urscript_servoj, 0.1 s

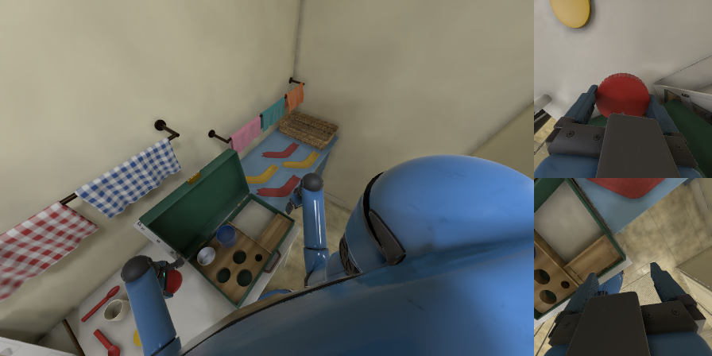R joints 29 -3 122 5 -110 -27, 392 -365 204, 17 0 -99, 0 -100 0, 94. L joints 4 -6 109 0 -103 72, 396 239 117, 0 0 -100, 97 -24 0, 86. Torso joints 785. Base. Head -29 51. Camera 96 -38 925, 55 -31 -78, -49 -87 0
servoj([0.4984, -0.0610, 2.1307, 0.0843, -1.9148, -0.4633]) # right
rq_move(0) # right
servoj([0.0720, -0.1051, 1.9049, -0.0032, -1.7984, 1.2535]) # left
rq_move(21) # left
set_torso([0.785])
set_base([0.000, 0.000, 0.0000])
set_head([-0.5125, 0.8877])

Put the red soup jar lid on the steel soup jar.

servoj([-0.0111, -0.1192, 1.9257, 0.0008, -1.8077, 1.4898]) # left
rq_move(47) # left
